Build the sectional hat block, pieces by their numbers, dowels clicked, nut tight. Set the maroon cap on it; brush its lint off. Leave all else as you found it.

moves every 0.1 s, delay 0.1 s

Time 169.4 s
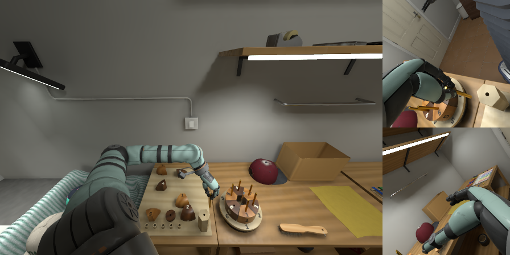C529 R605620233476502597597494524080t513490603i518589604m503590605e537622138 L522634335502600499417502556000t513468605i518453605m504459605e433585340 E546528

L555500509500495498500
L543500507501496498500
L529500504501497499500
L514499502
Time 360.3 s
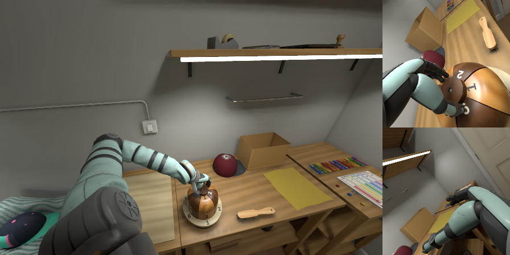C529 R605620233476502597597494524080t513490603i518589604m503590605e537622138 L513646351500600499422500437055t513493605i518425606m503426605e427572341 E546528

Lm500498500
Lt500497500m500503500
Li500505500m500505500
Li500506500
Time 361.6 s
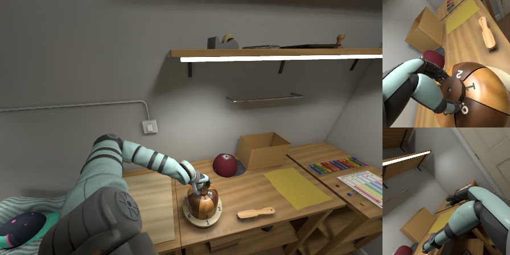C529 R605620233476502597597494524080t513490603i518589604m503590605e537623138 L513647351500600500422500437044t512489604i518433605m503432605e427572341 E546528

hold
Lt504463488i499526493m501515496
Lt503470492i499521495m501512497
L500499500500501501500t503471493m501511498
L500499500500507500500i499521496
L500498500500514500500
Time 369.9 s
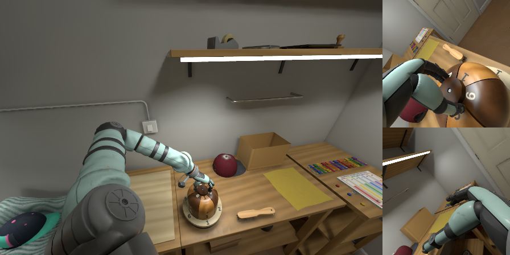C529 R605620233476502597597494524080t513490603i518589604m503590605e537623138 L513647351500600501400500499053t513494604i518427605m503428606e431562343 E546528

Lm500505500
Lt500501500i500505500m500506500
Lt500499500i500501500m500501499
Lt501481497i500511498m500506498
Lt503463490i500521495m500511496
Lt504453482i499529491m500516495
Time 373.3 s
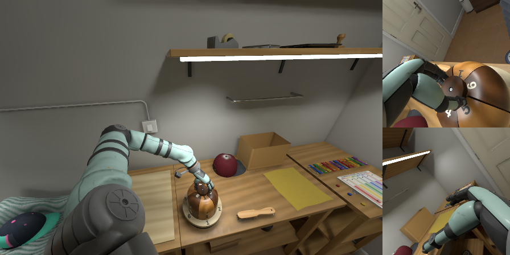C529 R605620232476502597597494525080t513490603i518589604m503590605e537622138 L513646351500600500408500540045t521490604i516430605m502434605e433565344 E546528

Lt499502500i500498500m500498500
Lt497508500i500492500m501491500
L500499499t495508500i501490500m501489500
Lt494506500i501494500m501493500
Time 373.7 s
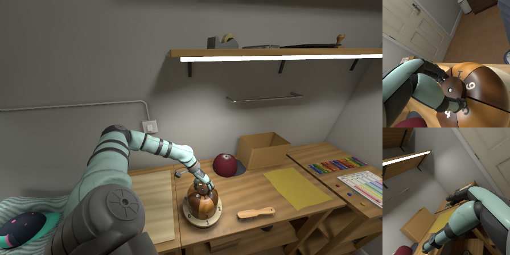C529 R605620233476502597597494524080t513490603i518589604m503590605e537622138 L513646351500600500409500541051t520493604i516427605m502430606e433565344 E546528

Lt495502500i501499500m501498500
L500493500t497500500i500503500m500501500
L500484500t498499500i500504500
L500478499
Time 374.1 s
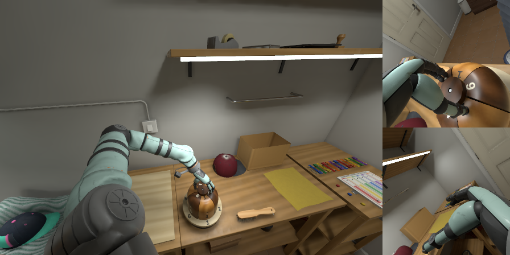C529 R605620233476502597597494524080t513490603i518589604m503590605e537622138 L513646351500600500409500542063t514498604i517421605m503423606e433565344 E546528

L500476498
L500482499
L500492499500501500500
hold
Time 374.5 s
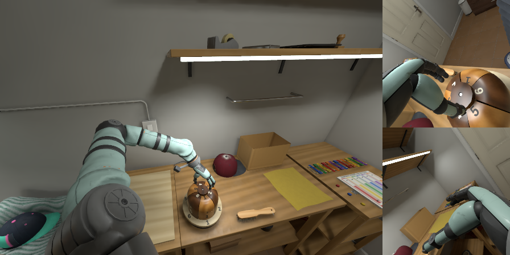C529 R605620233476502597597494525080t513490603i518589604m503590605e537622138 L513637351500600500409500542061t513498604i517424605m503424606e431560344 E546528

hold
hold
Re500500501 Le497508499
Le492518496
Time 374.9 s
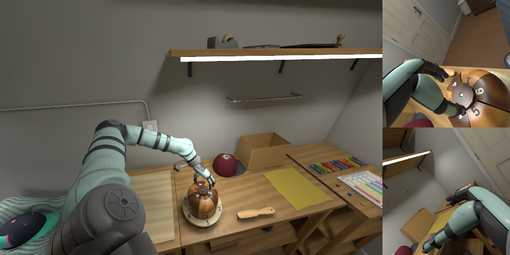C529 R605620233476502597597494525080t513490603i518589604m503590605e537622138 L513637351500600500409500542061t513498604i517424605m503424606e431560343 E546528

L500498499e492524495
Le492526494
Le493528493
Le493533491
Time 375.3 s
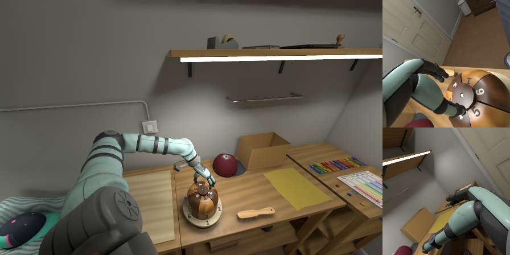C529 R605620233476502597597494525080t513490603i518589604m503590605e537623138 L513637351500600500409500542061t513498604i517424605m503424606e428569341 E546528

Le496536490
Le498538488
Le502542486
Le506543484
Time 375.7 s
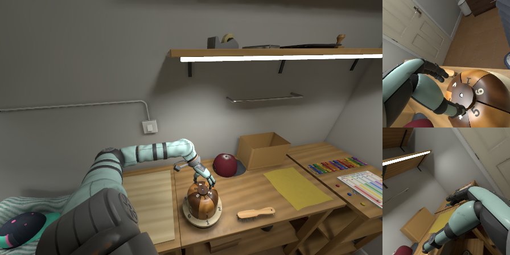C529 R605620233476502597597494525080t513490603i518589604m503590605e537623138 L513637351500600500409500542061t513498604i517424605m503424606e426585337 E546528

L500499500e509537486
Le506520492
hold
hold
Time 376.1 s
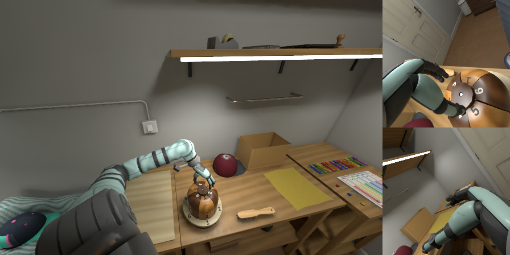C529 R605620233476502597597494524080t513490603i518589604m503590605e537623138 L513637351500600500409500542061t513498604i517424605m503424606e428600331 E546528

hold
L500495500
L500493499
L501495499
hold
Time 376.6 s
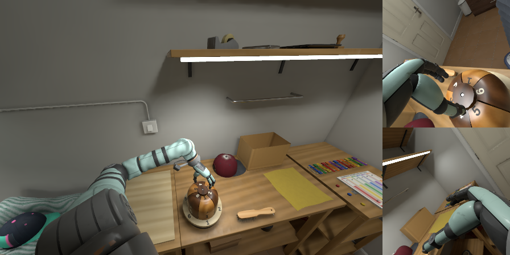C529 R605620233476502597597494524080t513490603i518589604m503590605e537623138 L513636351500600500409500542061t513498604i517424605m503424606e428599331 E546528

hold
hold
B500499504
B502497514
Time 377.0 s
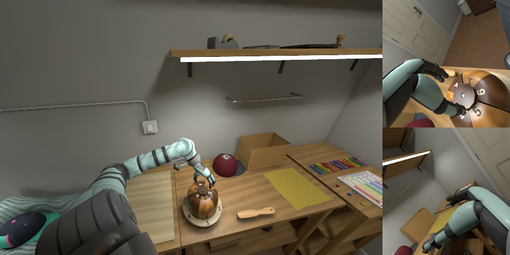C529 R605620233476502597597494524080t513490603i518589604m503590605e537623138 L513635351500600500409500542061t513498604i517424605m503424606e428599332 E546528

L500498499 B506495528
B509492542
B510490554
L503499500500500501500 B512489563
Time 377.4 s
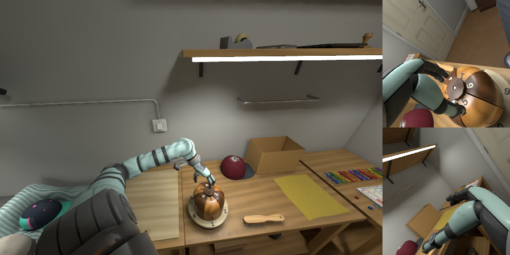C529 R605620233476502597597493524080t513490603i518589604m503590605e535623138 L513635351500600500409500542061t513498604i517424605m503424606e431599333 E546528

B513488568
B513487570
B513488568
B512489562
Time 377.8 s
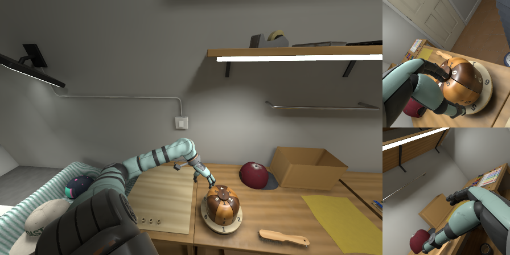C529 R605620233476502597597494525080t513490603i518589604m503590605e534623138 L513635351500600500409500542061t513498604i517424605m503424606e430599334 E546528

B511490553
B508492542
B505494529
B503497514
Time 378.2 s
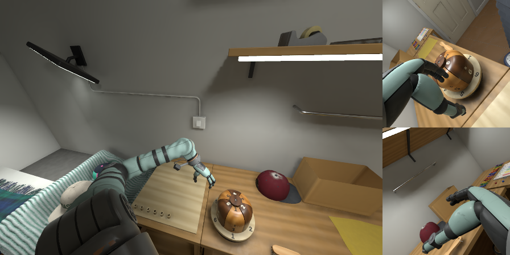C529 R605620233476502597597494525080t513490603i518589604m503590605e535623138 L512635351499600500409499542061t513498604i517424605m503424606e428599333 E546528

B501498508
B501496516
B502493531
B504489545
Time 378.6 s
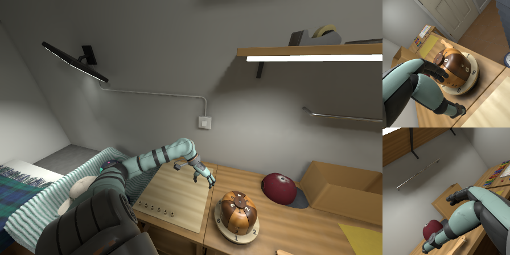C529 R605620232476502597597494525080t513490603i518589604m503590605e537623138 L513635351500600500409500542061t513498604i517424605m503424606e430599333 E546528

B505486556
B506484564
B506483569
B506483570
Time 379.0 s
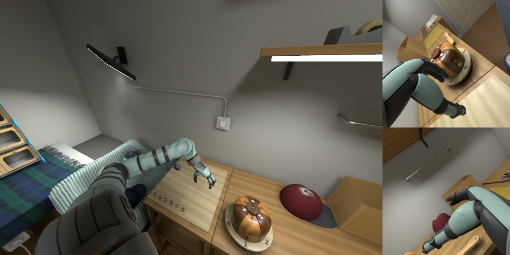C529 R605620233476502597597494524080t513490603i518589604m503590605e534623138 L513635351500600500409499542061t513498604i517424605m503424606e430599335 E546528

B506484566
B506485560
B505488551
B503491539
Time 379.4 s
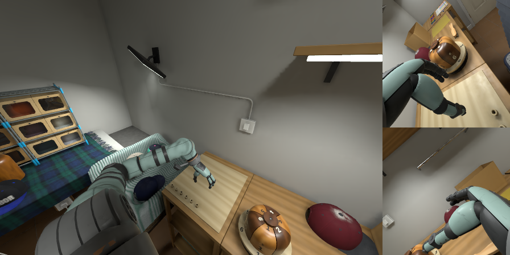C529 R605620233476502597597494525080t513490603i518589604m503590605e535623138 L513635351500600500409500542061t513498604i517424605m503424606e430599334 E546528

B502494524
B501497511
B500498509
B499495520
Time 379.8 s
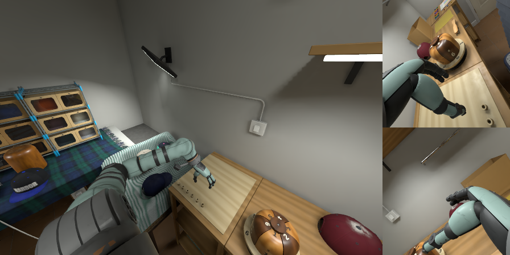C529 R605620233476502597597494525080t513490603i518589604m503590605e536623139 L512635351500600500409499542061t513498604i517424605m503424606e428599332 E546528

B498491535
B498487548
B498485558
B497483565
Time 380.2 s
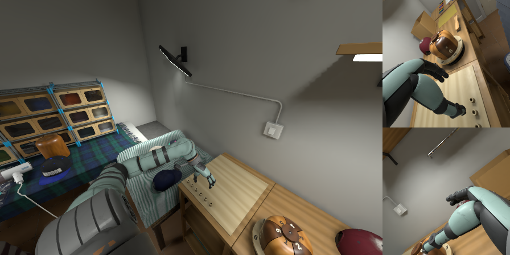C529 R606620232476502597597494525080t513490603i518589604m503590605e535623138 L513635350500600500409500542061t513498604i517424605m503424606e431599334 E546528

B497482569
B498482569
B498483566
B497485560
